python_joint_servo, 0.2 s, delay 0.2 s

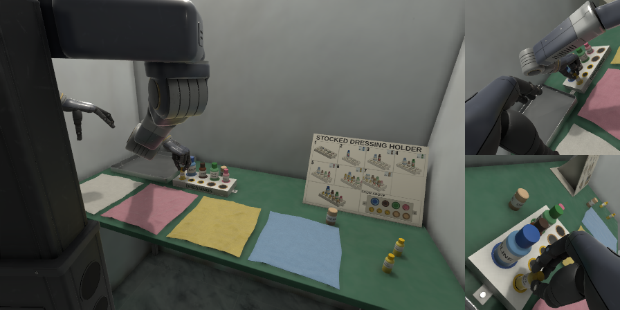R joints -35 57 39 33 -68 -100 108, 562 -111 87, -5 -3 -100, -9 -100 4, 7, tips 16 34 124, 24 56 126, 6 56 125, -10 43 56, -22 41 51. L joints 22 28 -1 117 54 -111 -36, 432 174 288, 16 -21 -97, -60 76 -26, 96, tips 15 12 123, 21 -106 124, 4 -106 125, -13 -107 122, -28 -104 102. Torso joints 639. Base. Camera -436 -315 541, 93 -2 -36, -1 -100 3
right.servo_j([-0.613, 0.999, 0.676, 0.578, -1.185, -1.746, 1.882])
right.gripper.move(0.007)
right.move_thumb(0.016, 0.034, 0.124)
right.move_index(0.024, 0.056, 0.126)
right.move_middle(0.006, 0.056, 0.125)
right.move_ring(-0.010, 0.043, 0.056)
right.move_little(-0.022, 0.041, 0.051)
left.servo_j([0.379, 0.484, -0.011, 2.040, 0.950, -1.945, -0.634])
left.gripper.move(0.096)
left.move_thumb(0.015, 0.012, 0.123)
left.move_index(0.021, -0.106, 0.124)
left.move_middle(0.004, -0.106, 0.125)
left.move_ring(-0.013, -0.107, 0.122)
left.move_little(-0.028, -0.104, 0.102)
torso.move(0.639)
base.move(0.000, 0.000, 0.000)

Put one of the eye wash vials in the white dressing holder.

right.servo_j([-0.608, 0.998, 0.676, 0.557, -1.182, -1.735, 1.897])
right.gripper.move(0.000)
right.move_thumb(0.017, 0.041, 0.122)
right.move_index(0.023, 0.050, 0.123)
right.move_middle(0.006, 0.054, 0.124)
right.move_little(-0.021, 0.041, 0.051)
